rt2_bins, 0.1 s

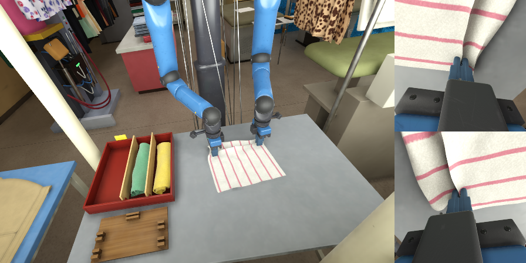R 324 -99 14, 0 0 -100, 100 1 0, 3. L 320 126 14, -1 0 -100, -100 -1 1, 3. Base. Camera 931 -216 708, -75 6 -66, 18 98 -12

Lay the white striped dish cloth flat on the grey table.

0 128 128 128 128 128 128 240 128 128 128 128 128 128 241 128 128 128
